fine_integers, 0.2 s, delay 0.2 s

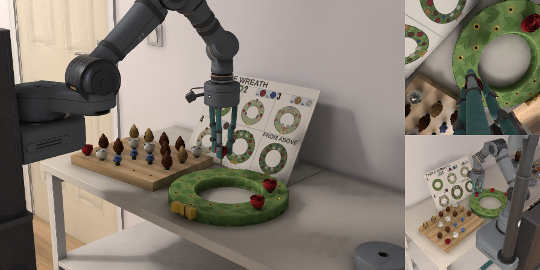R 519 -200 108, 1 0 -100, 0 -100 0, 34. Camera -645 -1271 649, 68 67 -30, 70 -71 1
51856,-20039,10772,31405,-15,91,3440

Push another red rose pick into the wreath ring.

51811,-19988,8102,31412,-16,67,2960
